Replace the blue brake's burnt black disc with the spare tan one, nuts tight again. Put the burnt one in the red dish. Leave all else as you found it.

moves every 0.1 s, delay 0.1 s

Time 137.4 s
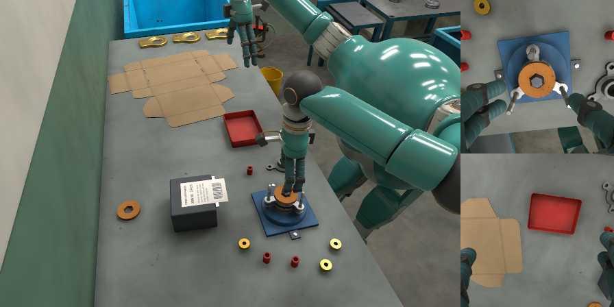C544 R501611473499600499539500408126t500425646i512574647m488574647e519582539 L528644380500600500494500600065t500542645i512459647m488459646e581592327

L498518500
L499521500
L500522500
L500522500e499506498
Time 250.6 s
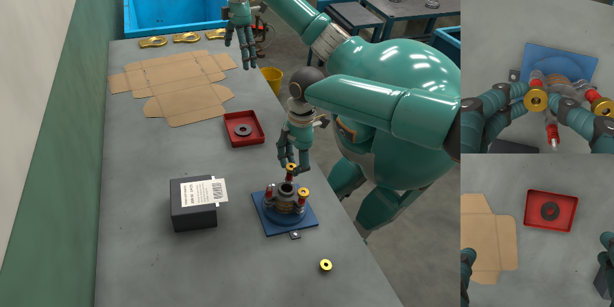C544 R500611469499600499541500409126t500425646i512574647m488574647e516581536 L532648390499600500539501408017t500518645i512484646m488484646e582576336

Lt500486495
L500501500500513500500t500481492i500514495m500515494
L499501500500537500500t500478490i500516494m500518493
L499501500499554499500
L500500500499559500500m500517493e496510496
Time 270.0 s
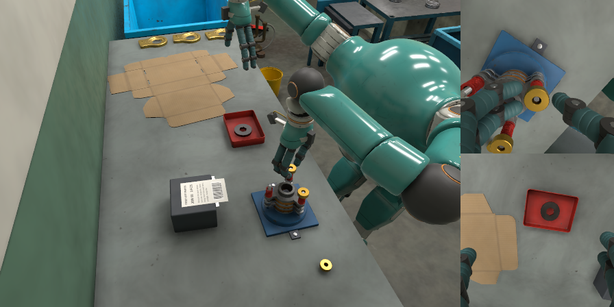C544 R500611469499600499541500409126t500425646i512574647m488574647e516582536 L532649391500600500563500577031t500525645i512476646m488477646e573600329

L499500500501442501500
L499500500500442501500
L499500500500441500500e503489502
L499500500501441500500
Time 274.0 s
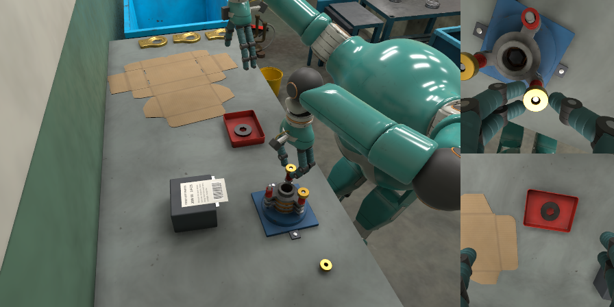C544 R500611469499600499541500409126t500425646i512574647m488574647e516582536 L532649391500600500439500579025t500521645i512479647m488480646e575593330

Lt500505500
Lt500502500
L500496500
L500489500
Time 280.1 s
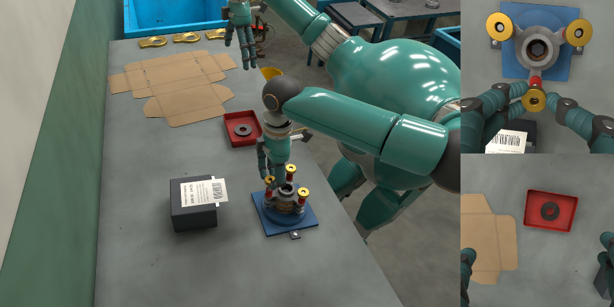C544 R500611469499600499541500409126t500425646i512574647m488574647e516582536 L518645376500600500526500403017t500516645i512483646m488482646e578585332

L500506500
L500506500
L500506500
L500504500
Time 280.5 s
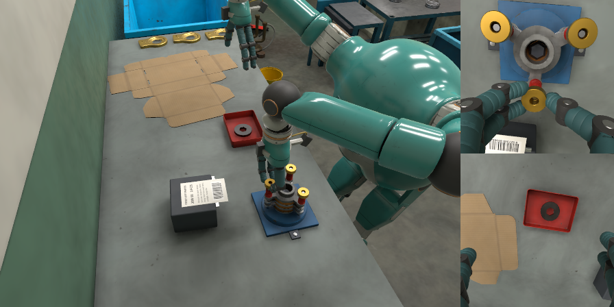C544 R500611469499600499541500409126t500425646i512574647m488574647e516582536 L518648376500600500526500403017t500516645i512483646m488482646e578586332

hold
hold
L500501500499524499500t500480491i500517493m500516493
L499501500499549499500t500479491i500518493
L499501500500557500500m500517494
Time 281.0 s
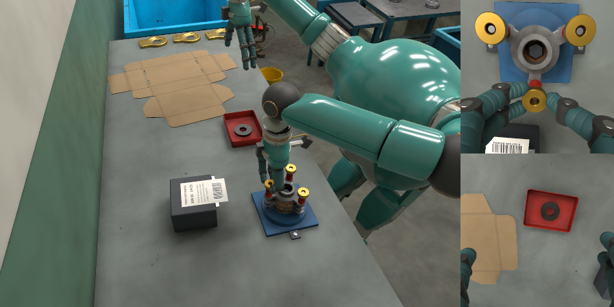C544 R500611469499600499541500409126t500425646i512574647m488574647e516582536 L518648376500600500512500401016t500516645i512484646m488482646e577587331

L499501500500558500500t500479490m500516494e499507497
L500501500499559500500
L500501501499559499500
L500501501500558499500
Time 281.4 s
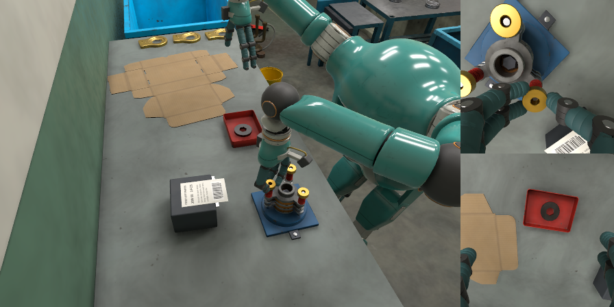C544 R500611469499600499541500409126t500425646i512574647m488574647e516581536 L518648376499600500431500427016t500517645i512484646m488483646e576591330

L500501501500558500500
L500501501500558500500e498506499
L501501501499558500500
L501501501499558500500
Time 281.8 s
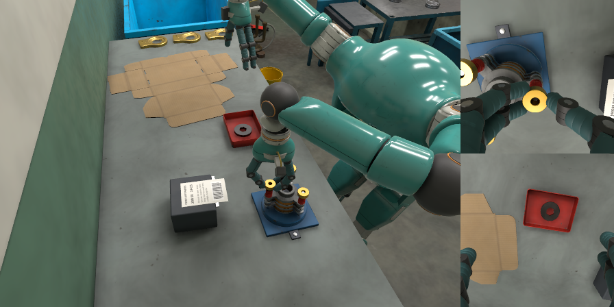C544 R500611469499600499541500409126t500425646i512574647m488574647e516582536 L517648377500600501400500507016t500517645i512484646m488483645e575595329

L501501501500558499500
L501501500500558499500
L501501500499558500500e499505499
L502501500499558500500
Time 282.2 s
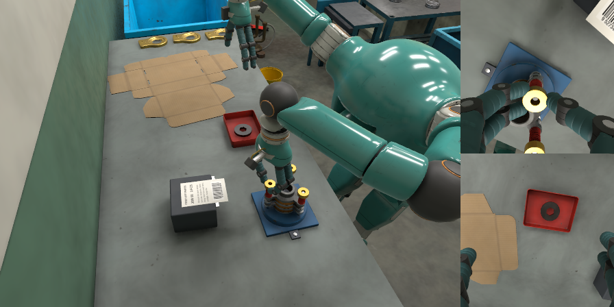C544 R500611469499600499541500409126t500425646i512574647m488574647e516582536 L517648377500600501442500581016t500517645i512484646m488483645e574599329

L502501500500558500500
L502501499500558499500
L501501499499559499500
L501501499499558500500e499505499
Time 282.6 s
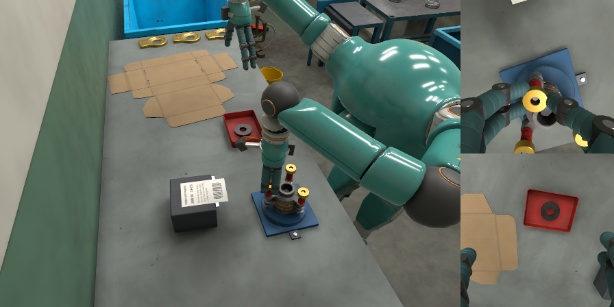C544 R500611469499600499541500409126t500425646i512574647m488574647e516582536 L518649377500600501526499597016t500517645i512484646m488483645e573602328

L501501499500558500500
L501501498500558499500
L501501498499558499500t500484493i500513495m500512496
L500501499499558500500t500494498i500505499m500504499e500504499
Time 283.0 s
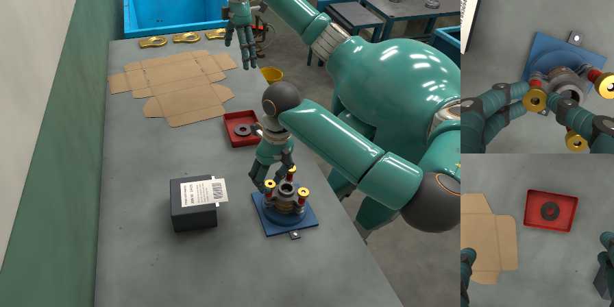C544 R500611469499600499541500409126t500425646i512574647m488574647e516581536 L518649377500600501591500541016t500517645i512484646m488483646e573605328

L500501499500550500500t500501500i500499500m500499500
L500501499500509500500t500502500i500498500m500498500
L500501500500465500500t500503500i500497500m500497500
L500501501500445500500t500504500i500496500m500496500
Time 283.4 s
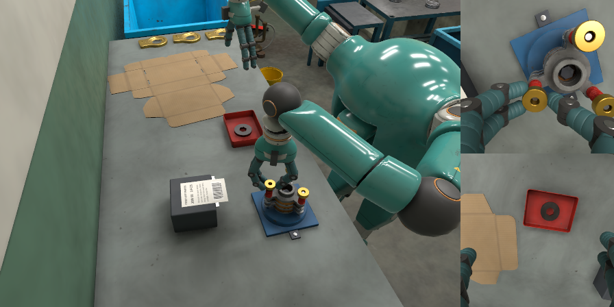C544 R500611469499600499541500409126t500425646i512574647m488574647e516581536 L519649377500600500599500486020t500519645i512482646m488481646e572606328

L500500500500441500500t500506500i500494500m500495500e501491500
L499499500501441501500m500497500
L499499501501441501500
L499499501500441500500i500499500
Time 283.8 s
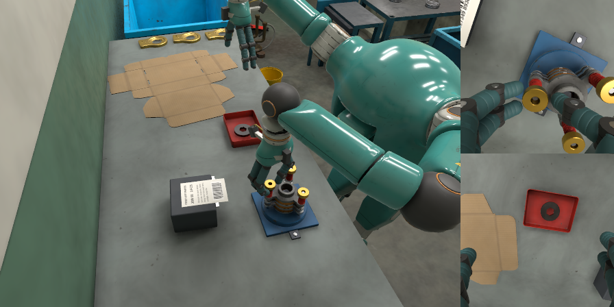C544 R500611469500600499541500409126t500425646i512574647m488574647e516582536 L518649377500600500575500566030t500524645i512477646m488476646e573603328

L499500500500440500500e501492502
L499500500500440501500
L499499500500441501500
L499499500501442500500e502490502
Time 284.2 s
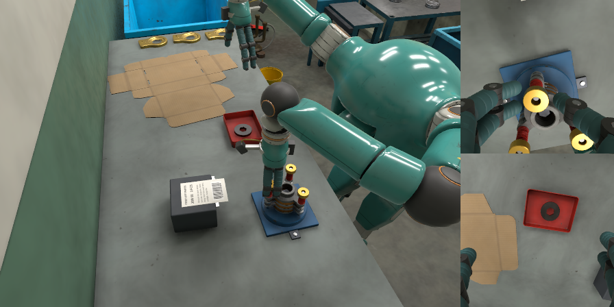C544 R500611469500600499541500409126t500425646i512574647m488574647e516582536 L518649377500600500494500600032t500525645i512476646m488476646e573600329

L499500500501441500500
L500500499500441501500
L500500499500441501500
L500499499500441500500e501491503
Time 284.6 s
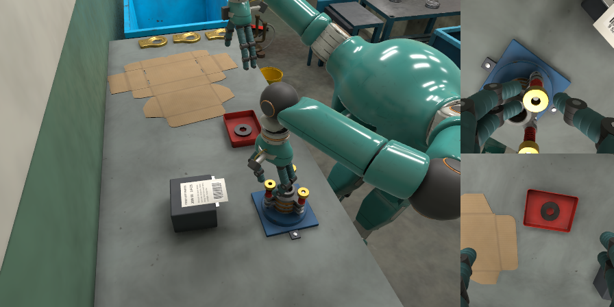C544 R500611469499600499541500409126t500425646i512574647m488574647e516581536 L518649377500600500419500558032t500525645i512476646m488476646e574597329

L500500499501441500500
L500500499501441501500
L500500499500441500500e503491502
L500499499500441500500
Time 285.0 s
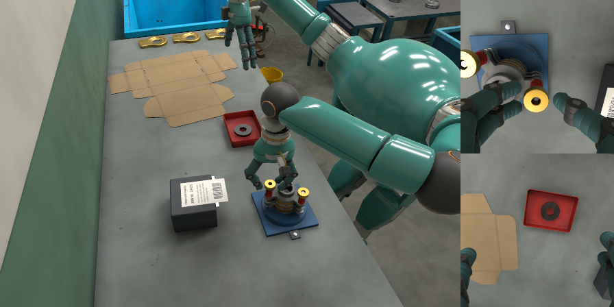C544 R500611469499600499541500409126t500425646i512574647m488574647e516582536 L518649377500600501404500473032t500525645i512476646m488476646e576594330

L501500499500441500500
L501500499500441500500
L501500500500441501500t500497500i500504500m500503500e502489504
L501500500500441501500t500491500i500505500m500509500
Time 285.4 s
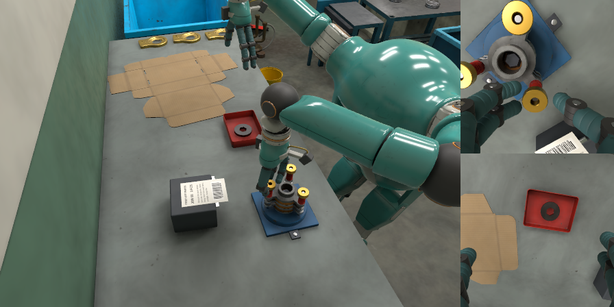C544 R500611469499600499541500409126t500425646i512574647m488574647e516582536 L518648376500600500461500408032t500525645i512476646m488476646e577590331

L501499500501445501500t500496500m500504500
L501500500501466500500t500496500i500505500m500504500
L500500500500488500500t500496500i500505500m500499500
Lt500499500i500502500
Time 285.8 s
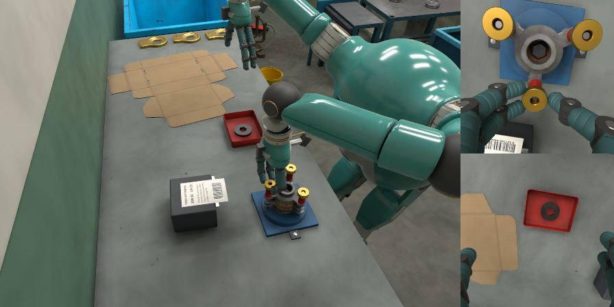C544 R500611469499600499541500409126t500425646i512574647m488574647e516581536 L518648376500600500533500406022t500520645i512480646m488480646e578587331

Lt500495498i500504499m500505499
L500500500500504500500t500487494i500510496m500512496
L500500500500525499500t500479490i500517493m500518493
L499500500500548499500t500482492i500515494m500515495e498506498
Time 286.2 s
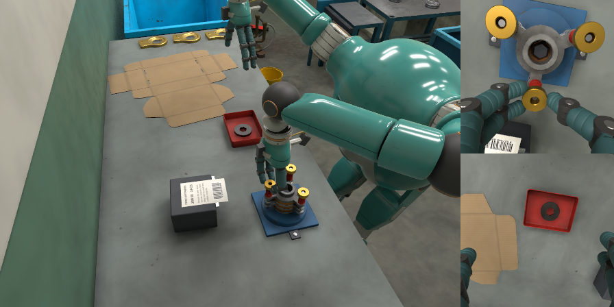C544 R500611469499600499541500409126t500425646i512574647m488574647e516581536 L518648376500600500533500406018t500518645i512482646m488481646e578587332

L499500500500557500500t500486495i500512496m500512497
L499500500500559500500i500511496m500511497
L499500500500559500500
L499500501500559499500t500484494i500512496m500512496e497507499
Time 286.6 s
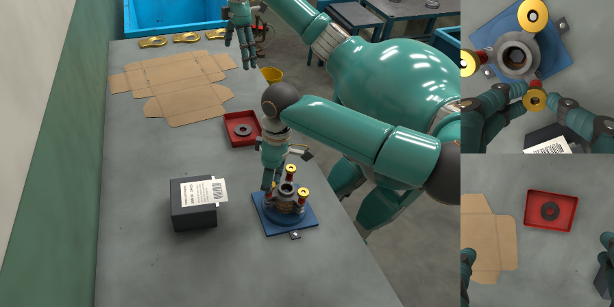C544 R500611469499600499541500409126t500425646i512574647m488574647e516581536 L518648376500600501456500410017t500517645i512483646m488483646e577590330

L500500501499559500500t500485494i500511496m500511496
L500500501499559500500
L500500501500559499500
L500500501500559499500i500512496m500512496e498506499
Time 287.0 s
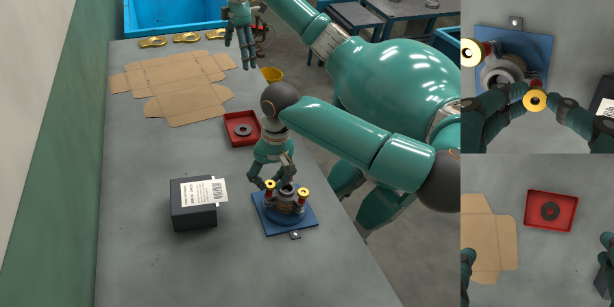C544 R500611469500600499541500409126t500425646i512574647m488574647e516582536 L517648377500600500402500479017t500517645i512483646m488483646e575594330

L501500501500559500500i500511496m500511496
L501500501500559500500
L501500501500559500500t500484493i500512496m500512496
L502500501499559500500t500482492i500514495m500514495
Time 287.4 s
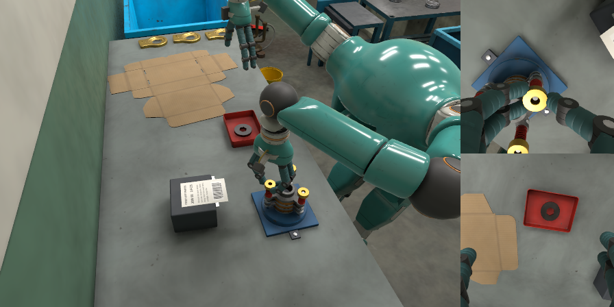C544 R500611469499600499541500409126t500425646i512574647m488574647e516582536 L517648377500600501422500563017t500517645i512483646m488483646e574597329

L502500500499560500500t500483492i500513495m500513495e499505499
L502500500500560499500t500484493i500512495m500512495
L502500500500559499500t500482492i500514495m500513495
L502500499500559500500t500480491i500516494m500515494
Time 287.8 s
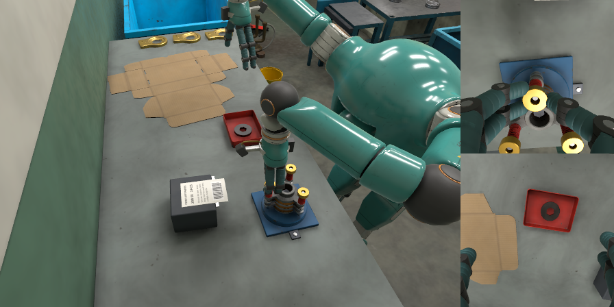C544 R500611469500600499541500409126t500425646i512574647m488574647e516582536 L518649378500600500501500600017t500517645i512483646m488483646e573601329

L501500499500559500500t500479490m500516493e500505498
L501500499500559500500
L501500498500559500500
L501500498500559500500t500486494i500511496m500511496
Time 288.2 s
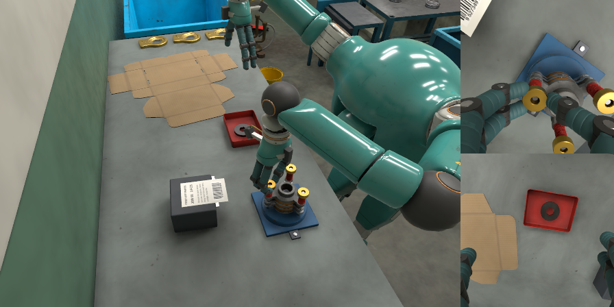C544 R500611469499600499541500409126t500425646i512574647m488574647e516581536 L518649377500600500579500561016t500517645i512483646m488483646e573604328

L500500499499559500500t500495498i500504499m500504499
L500500499499551500500t500501500i500499500m500499500e499503500
L500500499500509500500t500502500i500498500m500498500
L500500500500465500500t500503500i500497500m500497500
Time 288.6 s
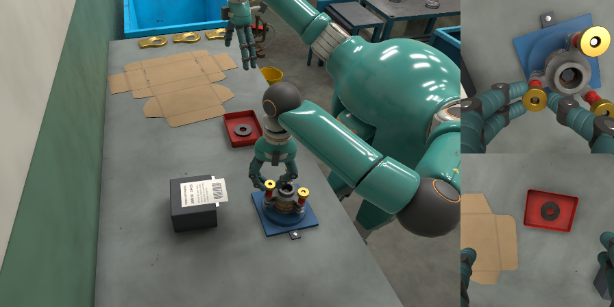C544 R500611469499600499541500409126t500425646i512574647m488574647e516581536 L519649377500600500598500481018t500518645i512482646m488482646e572607328

L500500501500445500500t500504500i500496500m500496500
L500500501501441500500t500506500i500495500m500495500e501492501
L499500501501441500500m500497500
L499499501500441500500m500498500
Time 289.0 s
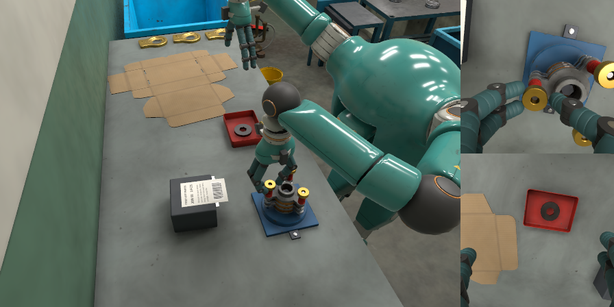C544 R500611469499600499541500409126t500425646i512574647m488574647e516581536 L519649377500600500588500548027t500522645i512478647m488478646e573604328

L499500501500441500500e502490502
L499500500500441501500
L499500500500441501500
L500500500500441500500
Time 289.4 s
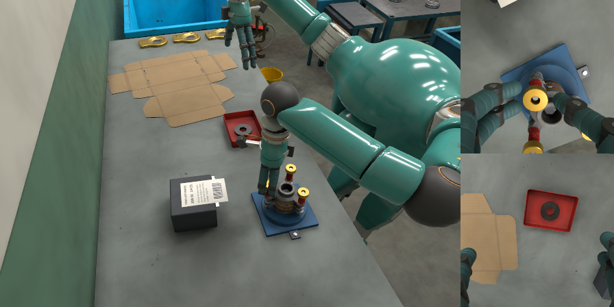C544 R500611469499600499541500409126t500425646i512574647m488574647e516581536 L518649377500600500517500598032t500525645i512476647m488476646e573601329

L499500500500441500500
L499500499500441501500e503491501
L499500499500441501500
L500500499501441501500
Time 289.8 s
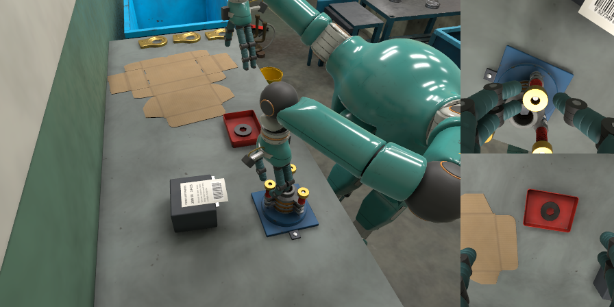C544 R500611469499600499541500409126t500425646i512574647m488574647e516581536 L518649377500600500434500575032t500525645i512476647m488476646e574598329

L500500499501441500500
L500500499500441500500e503490502
L500500500500441500500
L500500499500441500500
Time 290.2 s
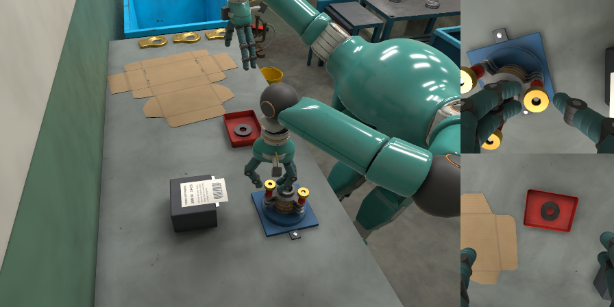C544 R500611469500600499541500409126t500425646i512574647m488574647e516581536 L518649377500600500400500495032t500525645i512476647m488476646e575595330

L500500499500441501500
L501500499500441501500e504490502
L501499499501441500500
L501499500501441500500t500497500i500504500m500504500
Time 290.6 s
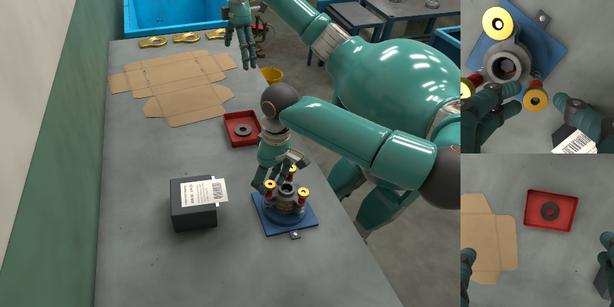C544 R500611469499600499541500409126t500425646i512574647m488574647e516582536 L518649376500600500441500419032t500525645i512476647m488476646e576591330

L501500500500441500500t500491500i500505500e503488504
L501501500500445500500i500505500m500504500
L501500500500466500500t500496500i500505500m500504500
L500500500500488500500i500505500m500504500
